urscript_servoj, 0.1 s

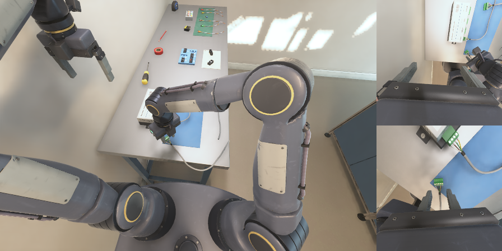R joints -43 49 13 93 -26 58 21, 340 136 900, 0 0 -100, 75 -66 0, 36. L joints 2 1 0 77 -20 100 -5, 375 346 1173, 0 0 -100, 0 -100 0, 110. Torso joints 472. Camera 42 11 1473, 54 7 -84, 13 -99 0
servoj([-0.7436, 0.8610, 0.2230, 1.6217, -0.4500, 1.0106, 0.3743]) # right
rq_move(172) # right
servoj([0.0285, 0.0231, 0.0073, 1.3461, -0.3558, 1.7536, -0.0905]) # left
rq_move(0) # left
set_torso([0.472])

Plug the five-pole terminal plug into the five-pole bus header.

servoj([-0.7443, 0.8631, 0.2207, 1.6267, -0.4540, 1.0017, 0.3764]) # right
